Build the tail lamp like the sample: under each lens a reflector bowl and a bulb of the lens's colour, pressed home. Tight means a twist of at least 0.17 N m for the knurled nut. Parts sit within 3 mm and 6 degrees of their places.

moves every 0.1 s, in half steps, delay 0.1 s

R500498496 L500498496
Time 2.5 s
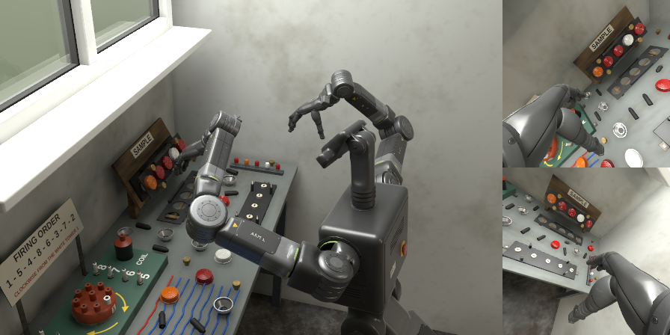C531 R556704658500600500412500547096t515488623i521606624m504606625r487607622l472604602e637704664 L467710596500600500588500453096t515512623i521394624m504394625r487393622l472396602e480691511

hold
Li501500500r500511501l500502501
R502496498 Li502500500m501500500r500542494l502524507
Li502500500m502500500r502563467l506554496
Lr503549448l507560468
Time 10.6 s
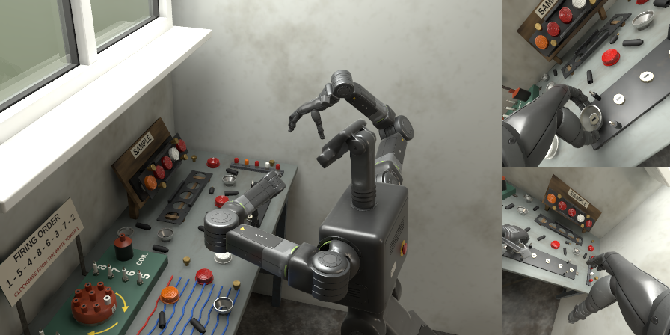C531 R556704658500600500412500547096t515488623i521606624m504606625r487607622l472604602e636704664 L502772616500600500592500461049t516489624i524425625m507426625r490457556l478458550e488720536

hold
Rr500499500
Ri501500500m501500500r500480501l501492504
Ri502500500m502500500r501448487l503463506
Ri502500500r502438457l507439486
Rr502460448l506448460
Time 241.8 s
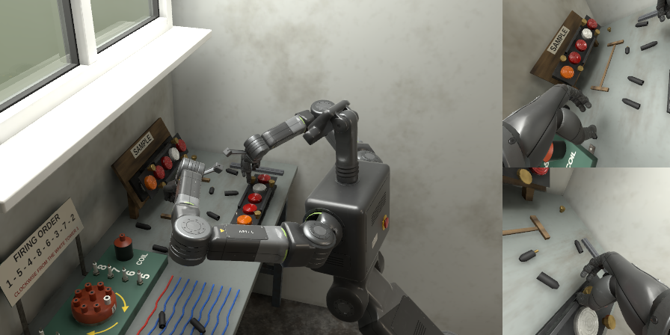C531 R505764679500600504484496599027t513525625i524567625m506567625r490540565l478539558e576704694 L453745599500600500553500415035t514478624i524428626m506428625r490460566l478461559e471699499

R590498497500494502500t501498500r500500501
R577500534t498493501m500496499
R527502551500496498500m500492498
R455500533500496498500m500498500e480494495
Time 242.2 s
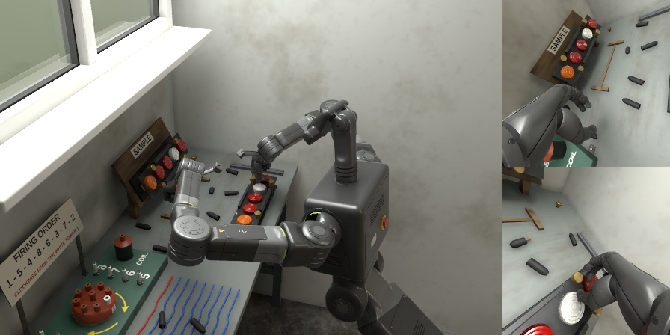C531 R516764681499600504481495598027t516527624i524569626m506568625r490540566l479539559e585705697 L453744599500600500553500415035t514478624i524428626m506428625r490460566l478461559e471699499

R416500498500494498500t499500500e429490482
R435498458e427492480
R482498443502496502500t511509500e460498489
R551498465500496502500t504505500e530498509
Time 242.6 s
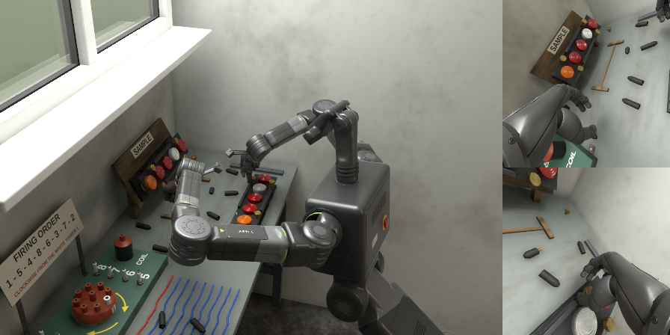C531 R505764679500600504477496597026t513526624i524567625m506567625r490540566l479539559e577704695 L453745599500600500553500415035t514478624i524428626m506428625r490460566l478461559e471699499

R590496503500494502500t502497501
R573500540t498492502
R522502553500496498500m499493498
R453500529500496498500m500499499
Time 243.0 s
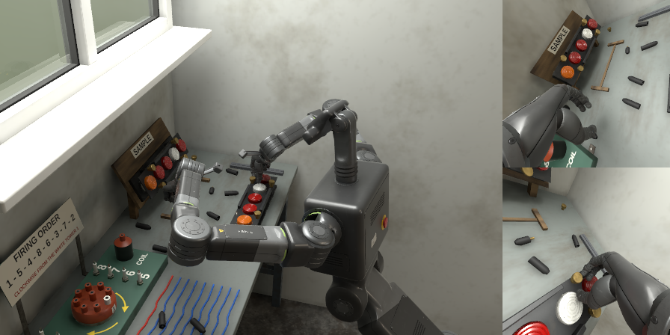C531 R516764681498600505474495596026t516527624i524568625m506568626r490540566l479539559e587705698 L454744599500600500553500415035t514478624i524428626m506428625r490460566l478461559e471699499

R416500490500494498500t499500500
R437498452500494500500m500501500
R486496442t512509500
R553498470500496502500t504505499
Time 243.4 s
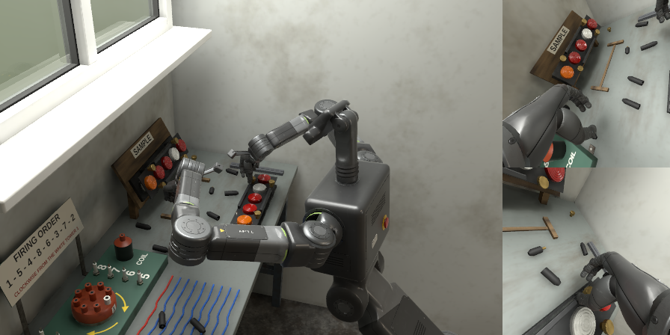C531 R505764678500600504470496595025t512527624i524567625m506567625r490540566l479539559e579704696 L453745599500600500553500415035t514478624i524428626m506428625r490460566l478461559e471699499

R588498507500494502500t504496501
R567500542500496500500t502492502
R516500553500496498500t500497501m500494499
R451500525500496500500m500499500e472496495
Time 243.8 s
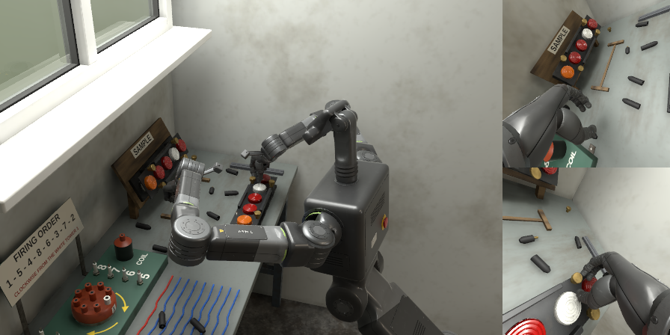C531 R516764681498600504467495594026t516527624i524568625m506568625r490540566l479539559e590706698 L454744599500600500553500415035t514478624i524428626m506428625r490460566l478461559e471699499

R418500484500496500500t499500500e420488484
R442498448500494500500e425488482
R490496442t512508500
R555498474500496500500
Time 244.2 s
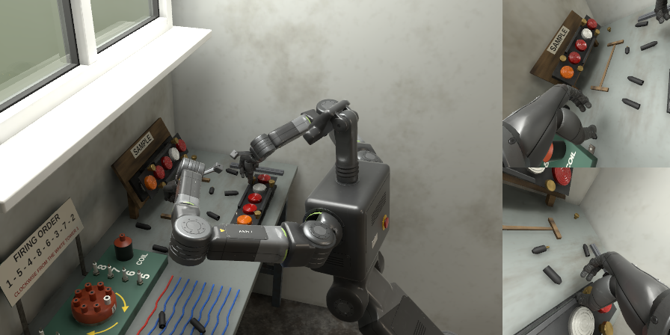C531 R505764678499600504464496593025t512527624i524567625m506567625r490540566l479539559e581704696 L453745599500600500553500415035t514478624i524428626m506428625r490460566l478461559e471699499

R588500511500494502500
R565502546500496500500t502493502
R520502557500496498500t500498500m499494498
R493500542t498498500m500499499
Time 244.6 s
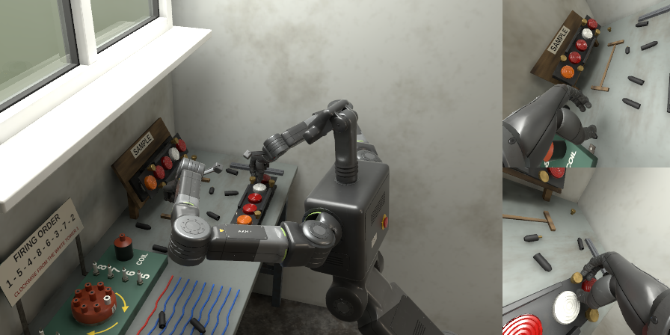C531 R516764682498600504461495592026t517527624i524568625m506568625r490540566l479539559e592705698 L454744599500600500553500415035t514478624i524428626m506428625r490460566l478461559e471698499

hold
Rt499500500
Rm500500501
hold
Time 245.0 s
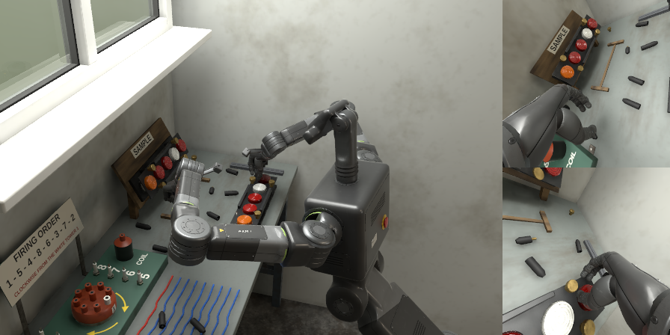C531 R514764686499600504460495591026t515526624i524567625m506567625r490540566l479539559e595706699 L453745599500600500553500415035t514478624i524428626m506428625r490460566l478461559e471699499

hold
R459498481500498500500
R423498460500496500500
R444498438500494500500
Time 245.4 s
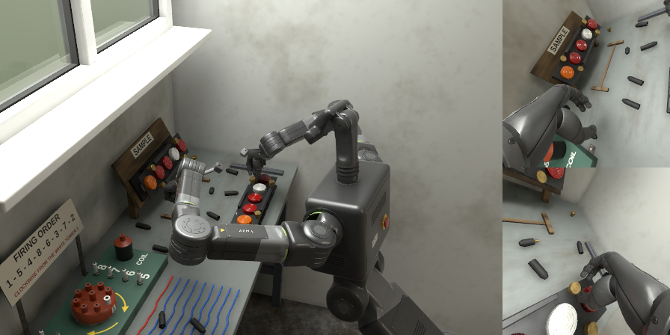C531 R511764684499600504459496591027t507525624i524567625m506567626r490540566l479539559e592706698 L454744599500600500553500415035t514478624i524428626m506428625r490460566l478461559e471699499

R492496440t514507501
R555498478500496500500
R583498518498494502500
R561500550500496500500t502494501
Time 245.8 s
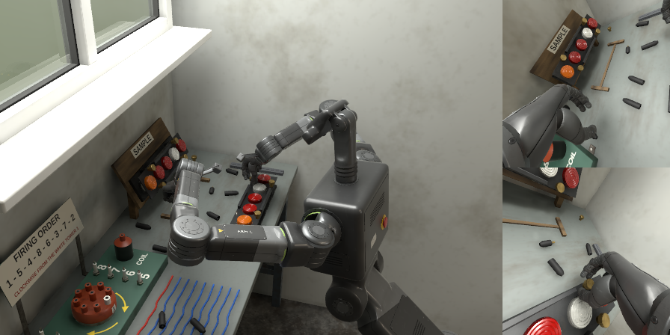C531 R511764677498600505456495590026t516530624i524567625m507574627r490540566l479539559e585705697 L453745599500600500553500415035t514478624i524428626m506428625r490460566l478461559e471699499

R508502552500496498500t499497500m499495498
R447500518500496500500m500499499
R419500474500494500500t499500500
R448498440t501501500
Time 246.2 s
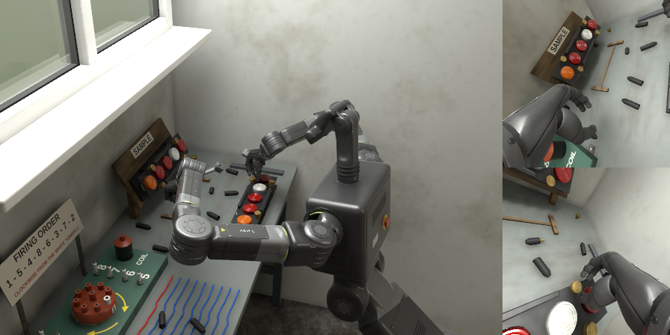C531 R510764684499600504453496588029t507523624i524567625m506567625r490540566l479539559e593707699 L454744599500600500553500415035t514478624i524428626m506428625r490460566l478461559e471698499

R498496440500496502500t513508500
R557498480500496500500
R583498522500494502500
R558500556500496500500
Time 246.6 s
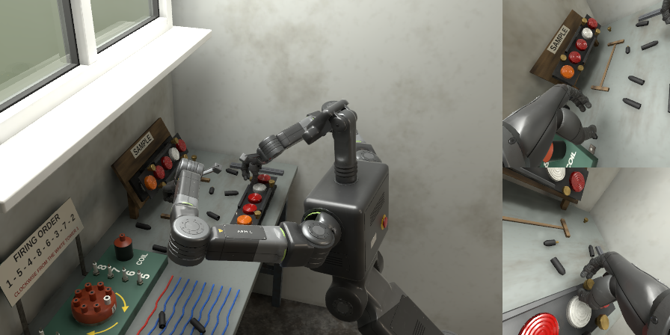C531 R510764676497600504450495586027t516529624i524567625m507574627r490540566l479539559e587706698 L453745599500600500553500415035t514478624i524428626m506428625r490460566l478461559e471699499

R508502556500496498500t499498501m499494499
R448500514500496500500t498498501m500499500e460490497
R421500466500496500500
R452496439500494500500
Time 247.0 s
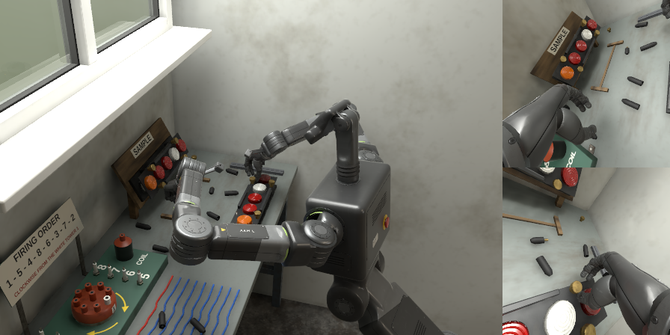C531 R510765683498600504447496585029t507523624i524567625m506567625r490540566l479539559e595707699 L454744599500600500553500415035t514478624i524428626m506428625r490460566l478461559e471698499

R502496440t512508500
R559498484500496500500
R581498528500494502500t505497501
R552500560500496500500t502497501
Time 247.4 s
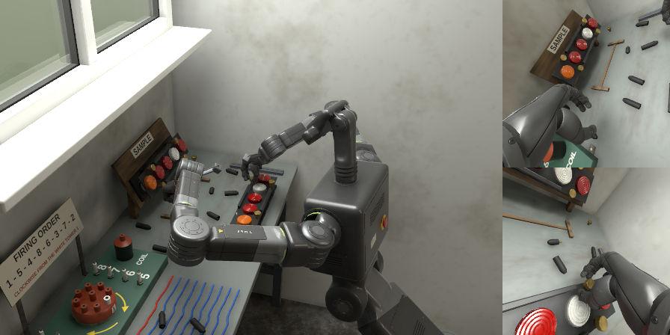C531 R511764677497600504443495582025t516530624i524567625m508574627r490540566l479539559e590706698 L453745599500600500553500415035t514478624i524428626m506428625r490460566l478461559e471699499

R502502554500496498500t499495501m499494499
R446498510500496500500t498498500m500499500
R425498462500496500500e412484491
R458498435500496500500
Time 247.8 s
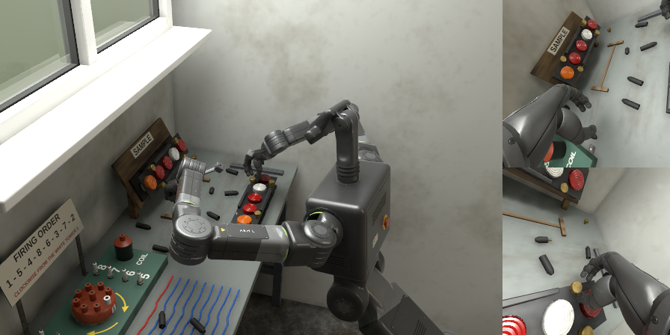C531 R510765683498600503441496581029t507523624i524567625m506567625r490540566l479539559e597708699 L454744599500600500553500415035t514478624i524428626m506428625r490460566l478461559e471699499

R504494438502494502500t514506501
R558496488t507506500
R577496536500496502500
R550502564498496500500t500497500
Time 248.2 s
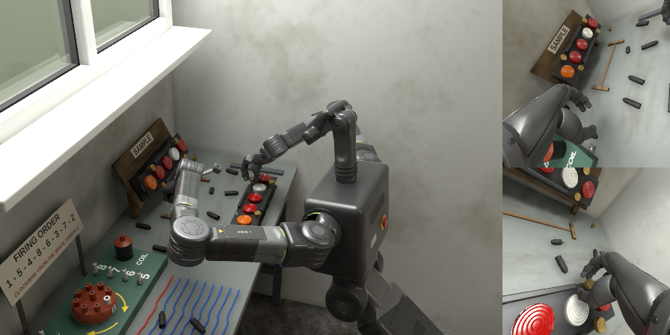C531 R511764676497600504438495578026t518530624i524567625m508574627r490540566l479539559e592706698 L452745599500600500553500415035t514478624i524428626m506428625r490460566l478461559e471699499

R500504556500496498500m499493498
R446500508500496500500t498498500m499499499
R425498456500496500500
R462498431500496500500m500501500e434486494
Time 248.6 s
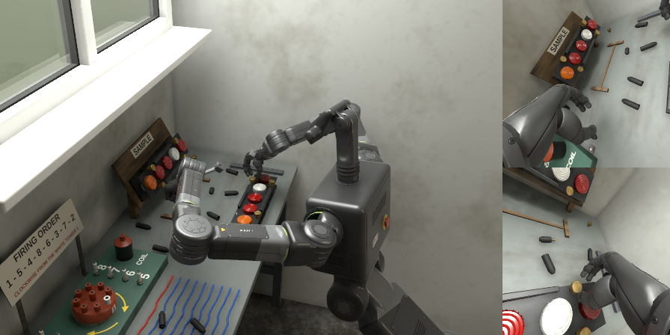C531 R510765684497600503436496577028t507524624i524567625m506567625r490540566l479539559e599708699 L454744599500600500553500415035t514478624i524428626m506428625r490460566l478461559e471698499

R508496434500494502500t516504501e482492497
R556496490502496500500t511506500e552504504
R575498542500496500500t503501500e600512505
R546502567500496498500t499496501
